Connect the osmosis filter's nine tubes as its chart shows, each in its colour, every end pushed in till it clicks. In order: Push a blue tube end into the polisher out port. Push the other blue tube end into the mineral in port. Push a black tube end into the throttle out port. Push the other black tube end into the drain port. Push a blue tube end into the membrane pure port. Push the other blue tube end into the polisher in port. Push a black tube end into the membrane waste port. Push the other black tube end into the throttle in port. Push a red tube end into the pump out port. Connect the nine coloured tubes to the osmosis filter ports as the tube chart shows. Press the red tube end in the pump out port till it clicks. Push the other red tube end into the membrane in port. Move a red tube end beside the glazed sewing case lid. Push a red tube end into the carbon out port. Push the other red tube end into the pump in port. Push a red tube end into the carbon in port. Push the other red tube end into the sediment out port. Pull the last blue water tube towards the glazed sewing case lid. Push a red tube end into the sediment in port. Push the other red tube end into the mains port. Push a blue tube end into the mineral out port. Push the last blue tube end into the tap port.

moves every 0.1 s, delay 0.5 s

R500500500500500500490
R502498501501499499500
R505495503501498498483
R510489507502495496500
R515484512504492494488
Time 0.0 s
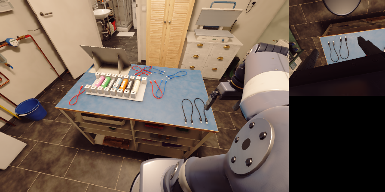C548 R584601320500600500400500502110e537529251

R519478515505489491500
R522474517506488490489
R524472518507487489500
R525471519507486488489
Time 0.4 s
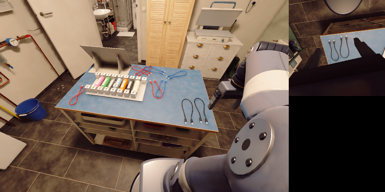C548 R586599321502600501400502500089e537529251

R524471519507486488500
R524471519507487489488
R525470519507487489500
R524470519507486488488
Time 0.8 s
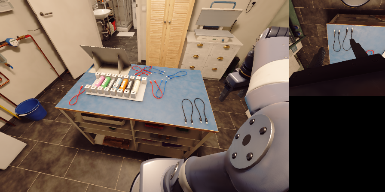C548 R594589328514598511403516484070e537529252

R523471519507486488500
R523470519507487489489
R523470519507487489500
R523470519507487488495
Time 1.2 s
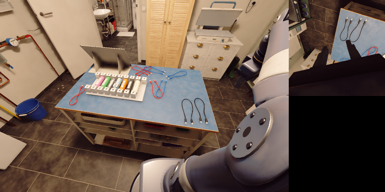C548 R605576337527593525412534467049e538529254

R523470520507486488500
R522470519507486489500
R522469519507486489500
R522469519507487488500
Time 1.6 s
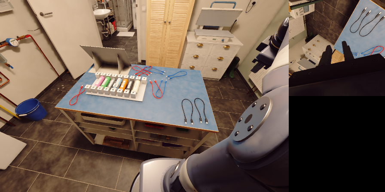C548 R615563345535585541427552454029e540529257

R522470520507487488500
R521469520507486489500
R522469519507486489500
R521469518508487488500
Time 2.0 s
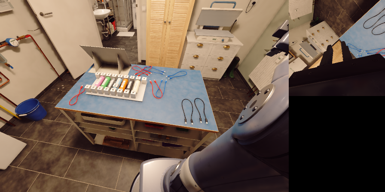C548 R625550354538573557448567447025e544529261

R519472517507488489500
R517475515506489491500
R513481512505491493500
R507487507504494495500
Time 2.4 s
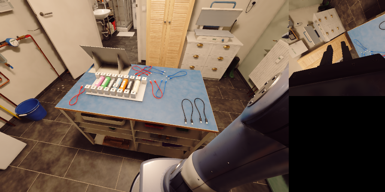C548 R634537362536561571472580446025e552530267

R503493503502497497500
hold
hold
hold
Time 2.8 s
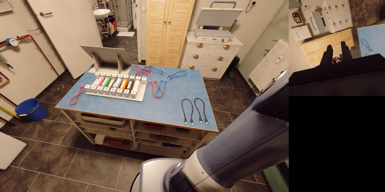C548 R642525370530548582493587451025e562532274

hold
B500499500
B499493499
B497482496
B496469494
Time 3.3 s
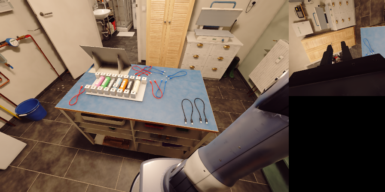C548 R644523371529545584498588453025e566534276

B495458492
B493449490
B492442489
B491438488
B491437488
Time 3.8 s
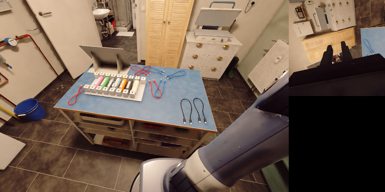C548 R644523371529545584499588453025e567534276

B491438488
B492441488
B493447490
R498499500 B494455492
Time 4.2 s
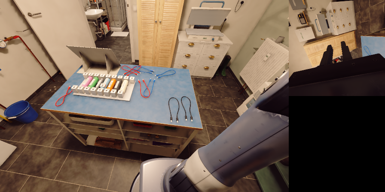C548 R644523371529545584498588453025e566534276

B495466493
B497477495
B499489498
B500495503
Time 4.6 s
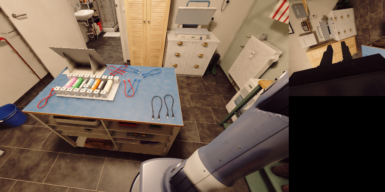C548 R644523371529545584498588453025e566534276

B500494509
B500488517
B500481525
B500476532
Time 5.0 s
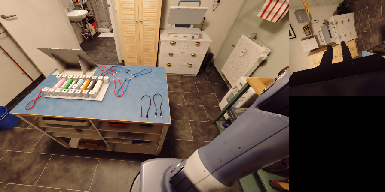C548 R644523371529545585498588453025e565534276

B501471539
B502466546
B502461553
B502456559
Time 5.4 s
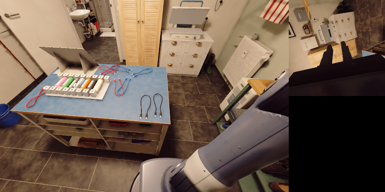C548 R644523371529545584498588453025e567534276

B503453563
B503449568
B503446572
B504443577
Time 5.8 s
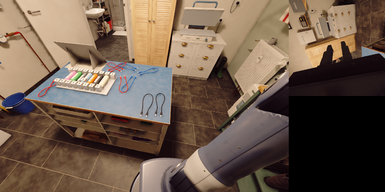C548 R644523371529545584498588453025e566534276

B505441579
B505439581
B504439582
B504438584
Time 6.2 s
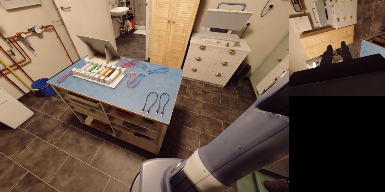C548 R644523371529545584498588453025e566534276

B505439582
B505439582
B504441579
B504442578
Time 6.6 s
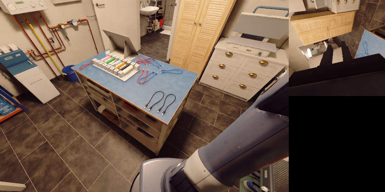C548 R644523371529545584498588453025e566534276

B504444575
B504448571
B503450567
B503454562
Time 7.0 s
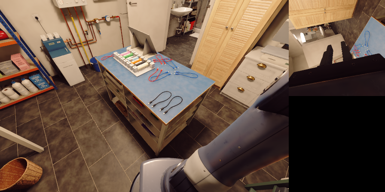C548 R644523371529545584498588453025e566534276

B502458557
B502463550
B501467544
B501473536
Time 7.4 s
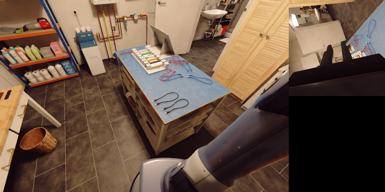C548 R644523371529545584498588453025e566534276

B501479529
B500484522
B500489514
B500494507
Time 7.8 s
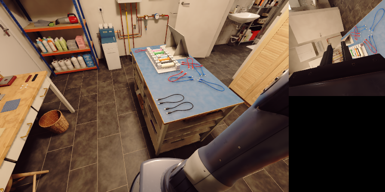C548 R644523371529545584498588453025e566534276

B500492504
B501480508
B502465515
B502453520
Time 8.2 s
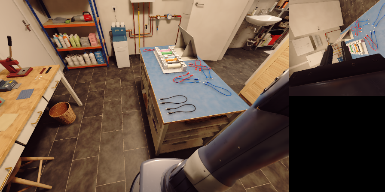C548 R644523371529545584498588453025e566534276

B502449521
B502452520
B502460517
B502474512
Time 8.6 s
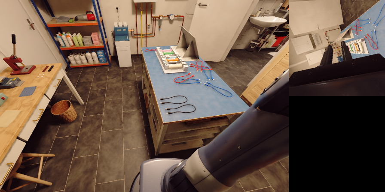C548 R644522371529545584499588453025e567534276

B501489505
hold
hold
hold
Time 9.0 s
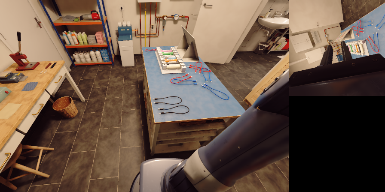C548 R644523371529545584498588453025e565534276

hold
hold
hold
B502500501
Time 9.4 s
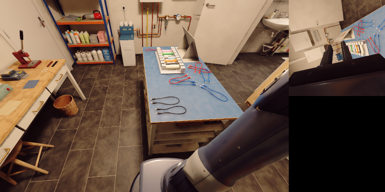C548 R643523371529545584498588453025e566534276

B511500506
B526501514
B539501521
B543501523
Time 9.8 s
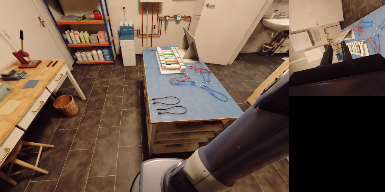C548 R644523371529545584498588453025e566534276

B538501520
B525501514
hold
hold
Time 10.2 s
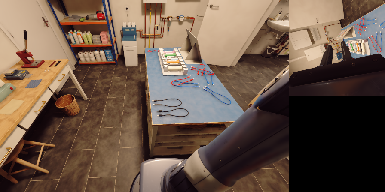C548 R644523371529545585498589454025e566534274

hold
hold
hold
hold
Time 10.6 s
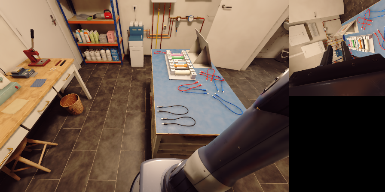C548 R644523371529545584498588453025e566534274

hold
hold
R500499499
R501499499
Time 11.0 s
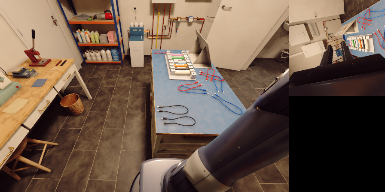C548 R644523371529545584498588453025e566534276

R501499499
hold
hold
hold
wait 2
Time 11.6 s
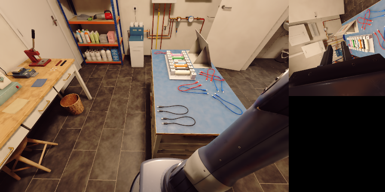C548 R644523371529545584498588453025e566534276

R499499499
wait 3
R500506501500501501500
R500513503499501503500
R500524506498502506500
R501535509497503509500
R501544512496503512500
R502550513495504513500
R502553513495505514500
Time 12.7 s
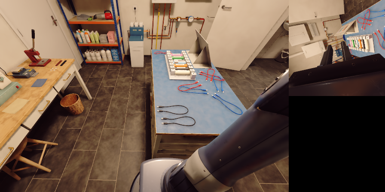C548 R644524371529545584497588453025e566534276

R501552513495504514500
R501552513495504514500
R501552513495504513500
R500552513495504513500
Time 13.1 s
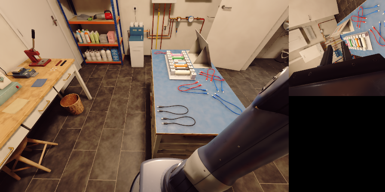C548 R645538375526553581484585450025e566534277

R500552513495504514500
R500551513495505514500
R500551513495505514500
R500552513495504513500
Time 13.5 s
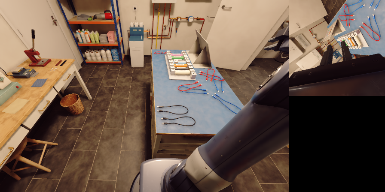C548 R645561381519563575464575445025e570537282

R501552513495504513500
R500550512496504514500
R500550513496504514500
R500550513495505513500
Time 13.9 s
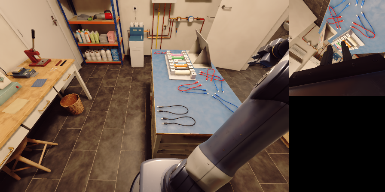C548 R645584387509572569446562443025e577541289

R500551513495505513500
R500550512496504513500
R500550512496504513500
R500550512496504513500
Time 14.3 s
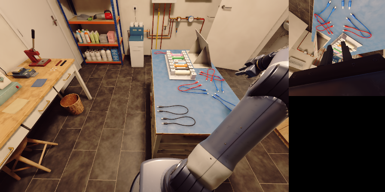C548 R645607392498578563431545443025e585550298

R500549511496504512500
R500546509496503509500
R499543507497502507500
R499537504499502505500
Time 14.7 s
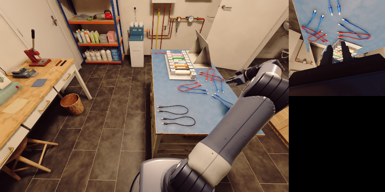C548 R646630398486581558420525445025e594563307

R499530502499502504500
R500519501
R499511500
R499504499
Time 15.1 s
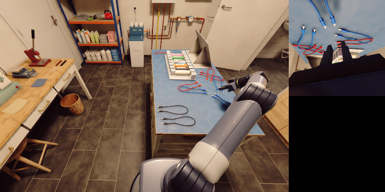C548 R646651403475581553414507449025e602581315

hold
hold
hold
hold
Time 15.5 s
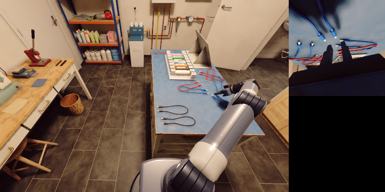C548 R645665405471580552413501451025e605591318

hold
R499498499
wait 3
R501504498501500501500
R502510497502499502500
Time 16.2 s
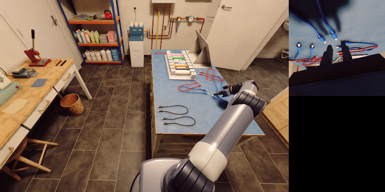C548 R645666405471580552413501451025e605592318

R503515496503499502500
R502517496503500502500
R501514497
R500509499
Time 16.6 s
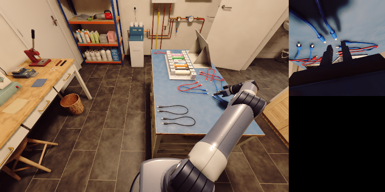C548 R645666405471580552413501451025e605592318

hold
R499500499
R499499499500500500475
hold
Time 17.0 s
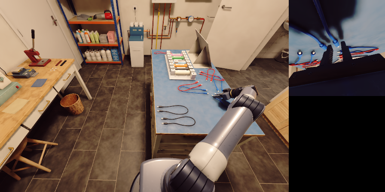C548 R647673403468577555413500450025e607596317

hold
hold
hold
hold
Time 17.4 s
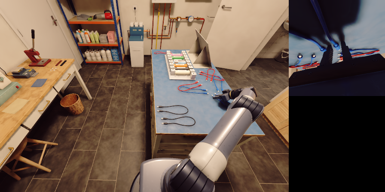C548 R647675403468577555413500450025e608598317

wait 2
R499495499
R498490497
R495482495498501501500
R491476493497503502500
R484469492495505503500
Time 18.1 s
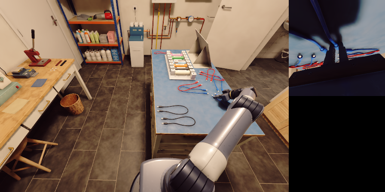C548 R647675403468577555413500450012e608598317

R476466490493507505500
R468467489491509506500
R462470488490510507500
R458473488489511507500
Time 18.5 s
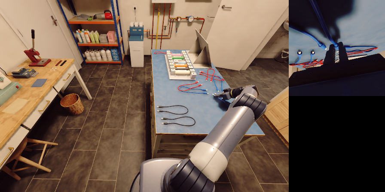C548 R646670402468578554412498452012e607594316

R456477489488512508500
R455479490488512508500
R455480490489512508500
R455481490489512508500
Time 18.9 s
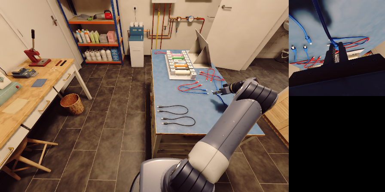C548 R634656398469581549408487464012e600577314

R455482490488512508500
R455481491488511508500
R455481491489511508500
R455481490489512508500
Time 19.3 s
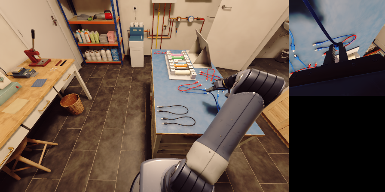C548 R616646393468585541405471484012e588561311

R455481490489512508500
R455481490488512508500
R456481490488512508500
R455480491489512509500
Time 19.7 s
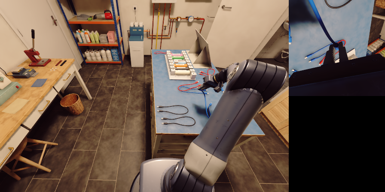C548 R596638390464588532409460507012e576551307

R455480491489512509500
R455481490489512508500
R455481491489512508500
R455480491489512508500
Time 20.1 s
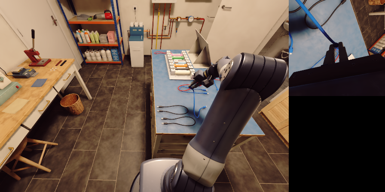C548 R576630385459588524417453532012e566544303

R456480491488512508500
R455480491488512509500
R455480491489512509500
R455480491489512508500
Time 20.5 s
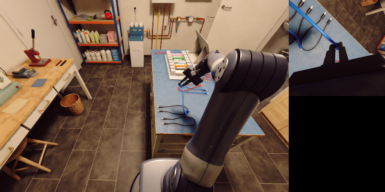C548 R557622382453586517431452554012e558539298

R456480491489512508500
R456480491489512508500
R455480491489512508500
R455480492489512509500
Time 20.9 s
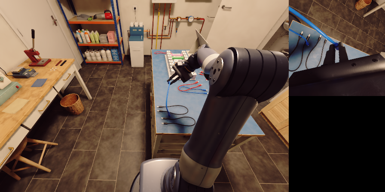C548 R537614378445583512449456574012e552536294

R456480492489512509500
R456479492489512509500
R455479492489512508500
R456480492489512508500
